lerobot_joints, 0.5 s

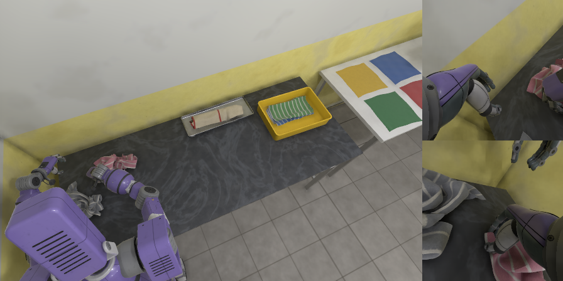R joints 72 -2 -53 57 36 -56 1, 589 111 15, 0 0 -100, 73 68 0, 24, tips 15 24 125, 21 62 126, 4 63 125, -13 64 121. L joints 64 27 -15 81 42 -66 -9, 665 233 163, 23 -8 -97, -91 33 -25, 43, tips 15 -18 124, 21 -76 125, 4 -76 125, -13 -77 122. Torso joints 462. Base. Camera -82 -331 1308, 45 -18 -87, -37 -93 0
{"right_j1.pos": 72.0, "right_j2.pos": -2.0, "right_j3.pos": -53.4, "right_j4.pos": 57.0, "right_j5.pos": 36.1, "right_j6.pos": -55.7, "right_j7.pos": 1.3, "right_grip.pos": 25, "right_thumb_x.pos": 15.1, "right_thumb_y.pos": 24.2, "right_thumb_z.pos": 125.1, "right_index_x.pos": 21.2, "right_index_y.pos": 62.3, "right_index_z.pos": 125.5, "right_middle_x.pos": 3.9, "right_middle_y.pos": 63.4, "right_middle_z.pos": 125.3, "right_ring_x.pos": -12.9, "right_ring_y.pos": 63.7, "right_ring_z.pos": 121.1, "left_j1.pos": 64.2, "left_j2.pos": 27.1, "left_j3.pos": -14.9, "left_j4.pos": 81.1, "left_j5.pos": 42.2, "left_j6.pos": -66.1, "left_j7.pos": -9.3, "left_grip.pos": 45, "left_thumb_x.pos": 14.7, "left_thumb_y.pos": -17.6, "left_thumb_z.pos": 124.1, "left_index_x.pos": 20.7, "left_index_y.pos": -75.9, "left_index_z.pos": 125.3, "left_middle_x.pos": 3.7, "left_middle_y.pos": -76.0, "left_middle_z.pos": 125.0, "left_ring_x.pos": -12.6, "left_ring_y.pos": -76.5, "left_ring_z.pos": 121.7, "t1.pos": 461.8, "forward.pos": 0.0, "left.pos": 0.0, "turn_left.pos": 0.0}

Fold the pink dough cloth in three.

{"right_j1.pos": 71.8, "right_j2.pos": -1.9, "right_j3.pos": -53.4, "right_j4.pos": 56.9, "right_j5.pos": 36.0, "right_j6.pos": -55.5, "right_j7.pos": 1.3, "right_grip.pos": 4, "right_thumb_x.pos": 15.1, "right_thumb_y.pos": 35.1, "right_thumb_z.pos": 124.5, "right_index_x.pos": 21.2, "right_index_y.pos": 51.7, "right_index_z.pos": 125.7, "right_middle_x.pos": 3.9, "right_middle_y.pos": 53.4, "right_middle_z.pos": 126.0, "right_ring_x.pos": -12.9, "right_ring_y.pos": 55.8, "right_ring_z.pos": 121.2, "left_j1.pos": 64.3, "left_j2.pos": 27.1, "left_j3.pos": -14.9, "left_j4.pos": 81.2, "left_j5.pos": 42.2, "left_j6.pos": -66.1, "left_j7.pos": -9.3, "left_grip.pos": 45, "left_thumb_x.pos": 14.8, "left_thumb_y.pos": -17.4, "left_thumb_z.pos": 124.1, "left_index_x.pos": 20.6, "left_index_y.pos": -75.9, "left_index_z.pos": 125.3, "left_middle_x.pos": 3.7, "left_middle_y.pos": -75.9, "left_middle_z.pos": 125.0, "left_ring_x.pos": -12.6, "left_ring_y.pos": -76.7, "left_ring_z.pos": 121.7, "t1.pos": 461.6, "forward.pos": 0.0, "left.pos": 0.2, "turn_left.pos": 0.0}
